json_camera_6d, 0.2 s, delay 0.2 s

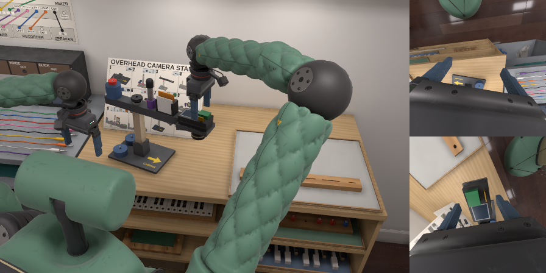R -13 -89 1263, -2 81 59, -44 53 -73, 80. L -373 29 1182, -2 81 59, -89 -28 36, 110. Base. Camera 966, 2 -81 -59
{"right": {"position": [-0.013, -0.089, 1.263], "rotation": [0.900, 0.270, -0.344, -0.437, 0.527, -0.729], "gripper": 0.080}, "left": {"position": [-0.373, 0.029, 1.182], "rotation": [-0.453, 0.520, -0.724, -0.891, -0.280, 0.357], "gripper": 0.110}, "base": [0.000, 0.000, 0.000]}

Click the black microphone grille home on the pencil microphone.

{"right": {"position": [-0.014, -0.068, 1.279], "rotation": [0.900, 0.269, -0.343, -0.436, 0.527, -0.729], "gripper": 0.080}, "left": {"position": [-0.373, 0.029, 1.182], "rotation": [-0.453, 0.520, -0.724, -0.891, -0.281, 0.357], "gripper": 0.110}, "base": [0.000, 0.000, 0.000]}
